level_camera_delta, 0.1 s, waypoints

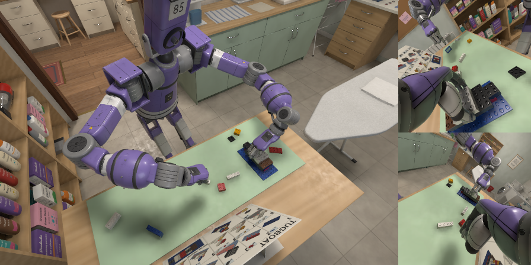R -32 727 325, 0 100 0, 85 0 52, 0, tips 21 44 80, 18 46 124, 6 43 75, -10 40 66. L 250 791 501, 0 100 0, 84 0 54, 59, tips 14 -8 125, 24 -82 126, 6 -82 126, -10 -43 56. Base. Camera 1729, -3 79 62, 100 3 0

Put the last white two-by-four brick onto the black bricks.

R501500500501500499500t501501500i500501500m500500500r500500500 L500502500500500500502t500500500i500498500m500498500r500501500 B500500500
